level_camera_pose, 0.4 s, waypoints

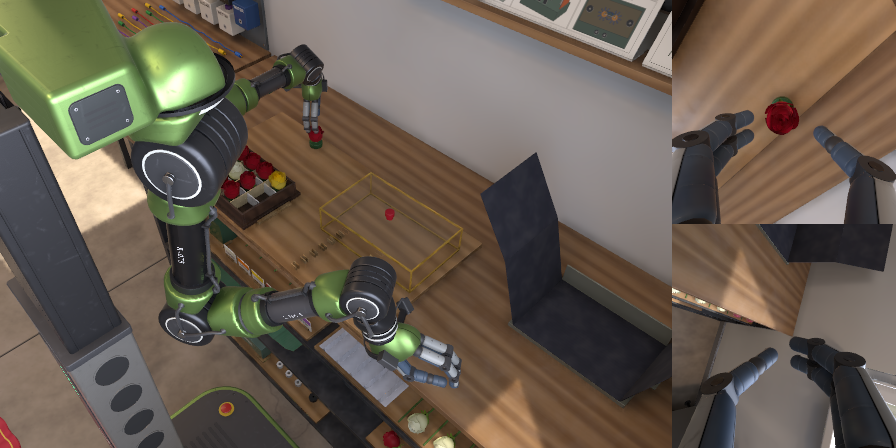R 154 917 547, 76 62 -20, 60 -79 -16, 13, tips 0 -15 146, 12 14 146, -12 14 147. L -94 1062 1480, 0 100 0, 15 0 99, 65, tips 0 42 146, 12 -41 147, -12 -41 146. Base. Camera 1164, -2 71 70, 100 3 0
R539729387576562480560421484013t500500500i500500500m500500500 L476766620500600500515500599065t500500500i500500500m500500500 B500500500

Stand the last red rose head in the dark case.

R539729387576562480560421484012 L477772620500600500515500599040t500486500i500513500m500513500
